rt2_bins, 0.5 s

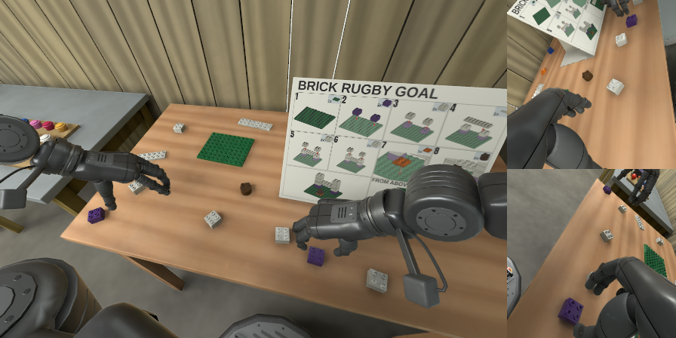R 333 23 70, 0 0 -100, -14 99 0, 49, tips 15 15 124, 24 79 125, 6 79 125, -10 40 66, -21 40 59. L 245 415 116, 0 0 -100, -73 68 0, 96, tips 15 12 123, 21 -106 124, 4 -106 125, -13 -107 122, -28 -104 102. Base. Camera 145 41 502, 55 35 -76, 46 -88 -7

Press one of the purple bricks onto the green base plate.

0 128 128 125 129 128 131 124 128 128 128 128 128 128 128 128 128 128 128 128 128 128 128 128 128 128 128 128 128 0 128 128 128 128 128 128 128 128 128 128 128 128 128 128 128 128 128 128
